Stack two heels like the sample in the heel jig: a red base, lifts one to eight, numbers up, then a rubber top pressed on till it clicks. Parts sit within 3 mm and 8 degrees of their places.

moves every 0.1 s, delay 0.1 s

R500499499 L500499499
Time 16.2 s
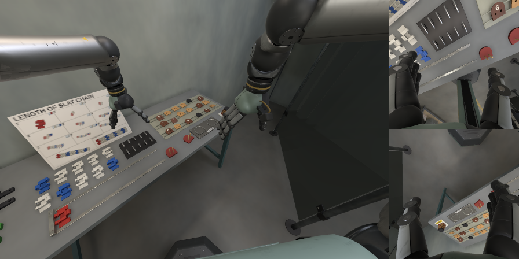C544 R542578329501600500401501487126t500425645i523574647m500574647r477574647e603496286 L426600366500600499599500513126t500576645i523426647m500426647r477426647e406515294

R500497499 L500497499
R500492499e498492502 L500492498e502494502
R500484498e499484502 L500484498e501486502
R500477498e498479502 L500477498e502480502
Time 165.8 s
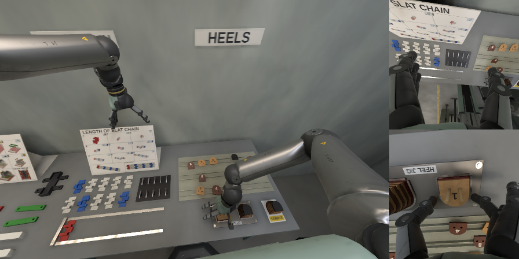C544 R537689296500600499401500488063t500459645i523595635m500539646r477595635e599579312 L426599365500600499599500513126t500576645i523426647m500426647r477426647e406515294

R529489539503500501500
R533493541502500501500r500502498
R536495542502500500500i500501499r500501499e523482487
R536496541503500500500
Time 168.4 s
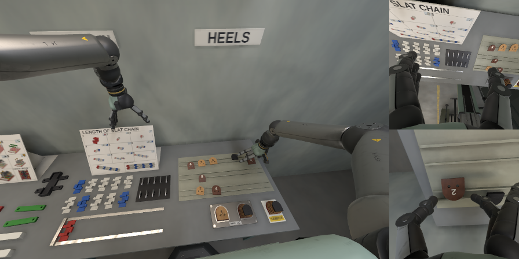C544 R599683370499599513401500487062t500459645i523601631m500539646r477603629e616565303 L426600365500600499599500513126t500576645i523426647m500426647r477426647e406515294

hold
R499504499t500503500i500502498m500497500
R498509499t500505500m500495500
R498514498m500495500
R498516498t500505500m500495500e489508508
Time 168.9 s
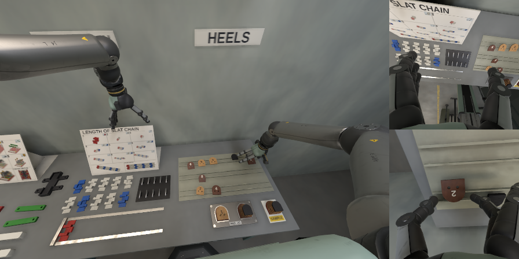C544 R599685370499599513401500487059t500461645i523601631m500537646r477603629e615566303 L426599365500600499599500513126t500576645i523426647m500426647r477426647e406515294

R499514498t500505500m500495500e490509508
R499507499500500500500
R500503498t500504500i500502498m500494499r500499501
Rt500501500m500499500r500500499
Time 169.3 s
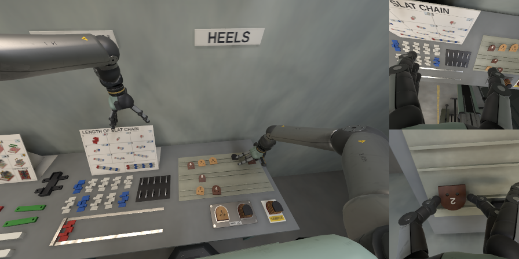C544 R598691370499599513401500487048t500466645i523600631m500532647r477603629e613569305 L426599365500600499599500513126t500576645i523426647m500426647r477426647e406514293

R499499499t500503500m500496500r500499500
Rt500501500i500504497m500501500r500501499
Ri500503497m500499500
Rt500504500m500496500
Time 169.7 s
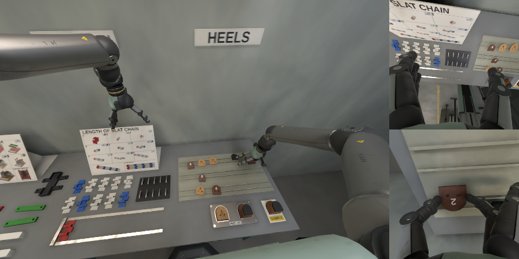C544 R598691370499599513401500487044t500467645i523600631m500529646r477602629e612570305 L426599365500600499599500513126t500576645i523426647m500426647r477426647e406514294

Rt500505500
hold
Rt500505500m500495500
Rt500505500m500495500
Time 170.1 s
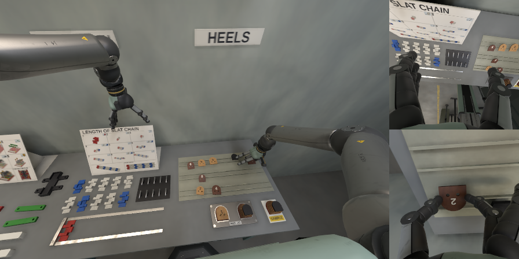C544 R598691370499599513401500487040t500470645i523602629m500527647r477603629e613569305 L426599365500600499599500513126t500576645i523426647m500426647r477426647e406515294

Rt500505500m500495500
Rt500505500m500495500
Rt500501500m500498500
Rt500510497i500497503m500484495r500497503
R500501499t500520493i500494505m500470487r500494505
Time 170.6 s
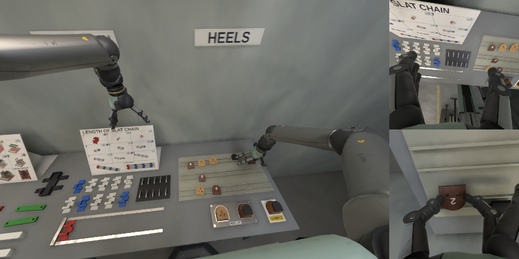C544 R598691370499599513401500487035t500473645i523603629m500525647r477603629e613569305 L426599365500600499599500513126t500576645i523426647m500426647r477426647e406515294

Rt500527489m500460480r500494505
Ri500494505r500494505
Ri500494505r500494505
R500500499i500493505r500494505
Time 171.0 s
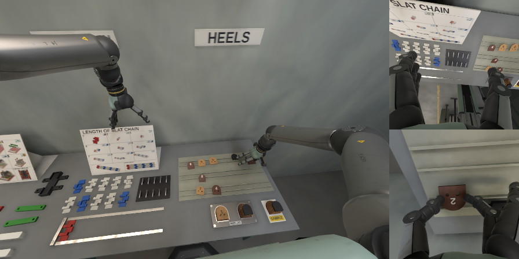C544 R598691370499599513401500487034t500473645i523596634m500525647r477597634e613569305 L426599365500600499599500513126t500576645i523426647m500426647r477426647e406515294

Ri500493505r500493505
R500499499i500493504
R500498499i500493504
R500497499r500497502
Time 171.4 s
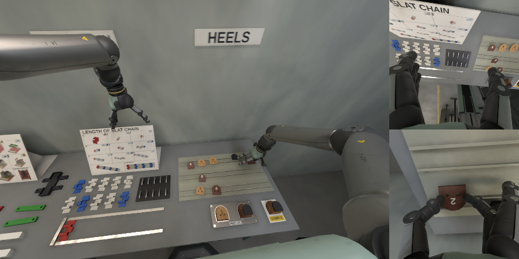C544 R598691370499599513401500487034t500473645i523588640m500525647r477589640e613569305 L426599365500600499599500513126t500576645i523426647m500426647r477426647e406515294

R498491497499500500500i500494503r500497502
R495484493498500500500
R486480484497500499500i500495502
R476481472497500499500
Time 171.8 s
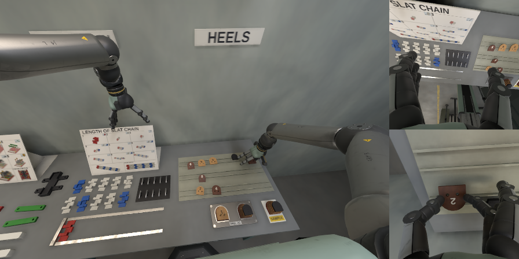C544 R597687368499599511401500488034t500473645i523582643m500525647r477586642e614567304 L426599365500600499599500513126t500576645i523426647m500426647r477426647e406514293

R469485464496500499500i500497501
R465491460496500500500e504494497
R463493459496500500500e500495501
R464494457496501500500
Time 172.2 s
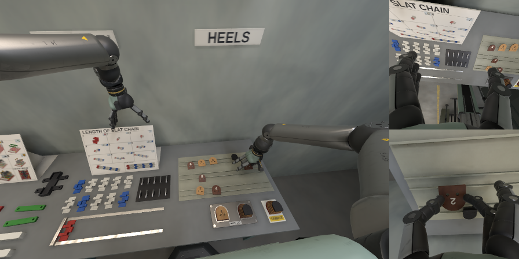C544 R583681353499600506401500487034t500473645i523578645m500525647r477586642e618563302 L426599365500600499599500513126t500576645i523426647m500426647r477426647e406514294

R464494457496501500500
R464494458495500499500
R463494457495500499500
R463494458496500500500
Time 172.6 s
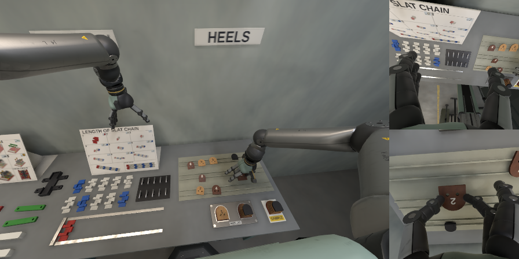C544 R568678335501600500401501488034t500473645i523578645m500525647r477586642e618562302 L426599365500600499599500513126t500576645i523426647m500426647r477426647e406514294

R464494457496500500500e486502512
R464494457495500500500
R464494458495500500500
R464495458496500500500
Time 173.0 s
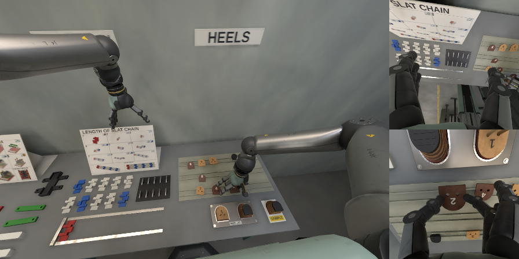C544 R552676317501600494401500488034t500473645i523578645m500525647r477586642e613564306 L426599365500600499599500513126t500576645i523426647m500426647r477426647e406514294

R465495459496500499500
R468496461496500499500e470507518
R475498470497500500500
R484501481498500500500
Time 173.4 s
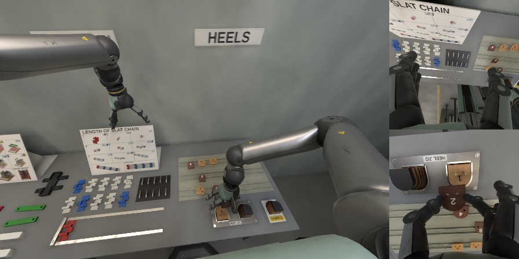C544 R538675300502599489401500488034t500473645i523578645m500525647r477586642e602568314 L426599365500600499599500513126t500576645i523426647m500426647r477426647e406515294

R493501491
hold
R500499499
hold
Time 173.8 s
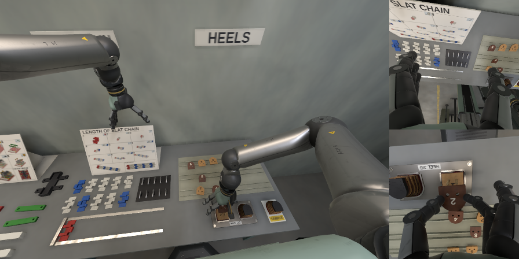C544 R535675297502599487401500488034t500473645i523578645m500525647r477586642e597569316 L426600365500600499599500513126t500576645i523426647m500426647r477426647e406515294

R500500498499500500500
R500501495498500500500
R500501491498500500500
R501502489497501499500
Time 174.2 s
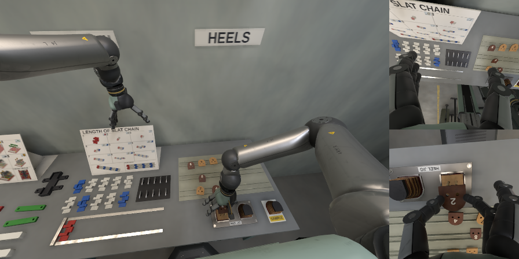C544 R535676296502599486401500488034t500473645i523578645m500525647r477586642e598570315 L426600365500600499599500513126t500576645i523426647m500426647r477426647e406515294

R501503489497501499500
R500503493
R500502497
R500502499
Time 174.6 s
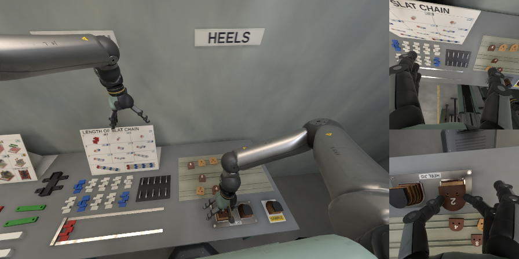C544 R535677293502598483401501489034t500473645i523578645m500525647r477586642e597572315 L426599365500600499599500513126t500576645i523426647m500426647r477426647e406515294

R500503499
R500504499
R500503499
R500502499
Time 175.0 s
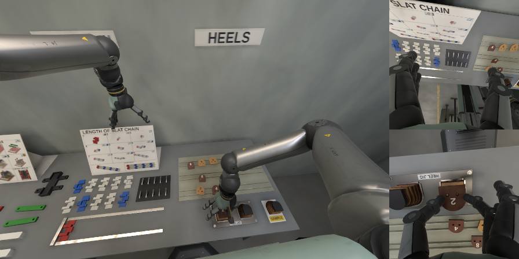C544 R535679293502598483401501489034t500473645i523578645m500525647r477586642e597572315 L426600365500600499599500513126t500576645i523426647m500426647r477426647e406515294

hold
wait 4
R501499499
hold
hold
